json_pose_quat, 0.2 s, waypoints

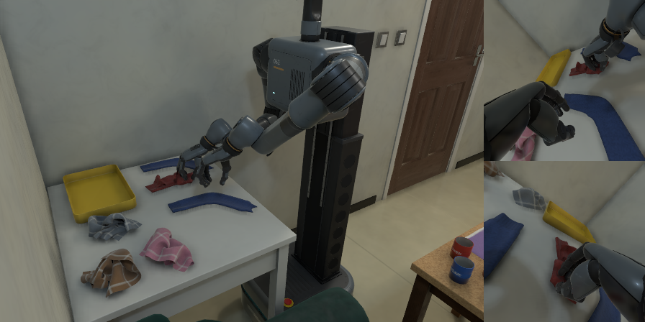R 430 -196 804, 13 -4 -99, 93 -34 13, 12, tips 17 33 123, 25 61 124, 6 61 125, -14 61 121. L 428 31 899, 2 0 -100, -73 69 -1, 28, tips 17 -24 123, 26 -69 125, 6 -69 125, -15 -70 121. Base. Camera 859 927 1477, -45 -77 -46, -86 51 0
{"right": {"position": [0.430, -0.196, 0.804], "rotation": [0.052, 0.817, 0.572, 0.042], "gripper": 0.012, "thumb": [0.017, 0.033, 0.123], "index": [0.025, 0.061, 0.124], "middle": [0.006, 0.061, 0.125], "ring": [-0.014, 0.061, 0.121]}, "left": {"position": [0.428, 0.031, 0.899], "rotation": [0.010, -0.396, 0.918, -0.002], "gripper": 0.028, "thumb": [0.017, -0.024, 0.123], "index": [0.026, -0.069, 0.125], "middle": [0.006, -0.069, 0.125], "ring": [-0.015, -0.070, 0.121]}, "base": [0.000, 0.000, 0.000]}

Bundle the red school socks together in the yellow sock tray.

{"right": {"position": [0.430, -0.196, 0.803], "gripper": 0.016, "thumb": [0.017, 0.030, 0.123], "index": [0.025, 0.064, 0.124], "middle": [0.006, 0.065, 0.124], "ring": [-0.014, 0.064, 0.121]}, "left": {"position": [0.428, 0.031, 0.898], "gripper": 0.029, "index": [0.025, -0.069, 0.125], "middle": [0.006, -0.069, 0.124]}}
